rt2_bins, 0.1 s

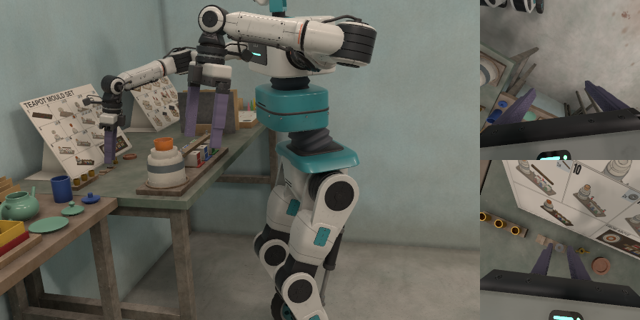R 640 -212 39, 17 -4 -98, -26 -97 0, 37. L 406 421 233, 20 6 -98, -26 97 0, 128. Base. Camera 571 1492 496, -22 -93 -29, -97 24 -6

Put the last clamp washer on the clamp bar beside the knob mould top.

0 128 129 125 128 128 128 180 128 128 128 128 128 128 0 128 128 128
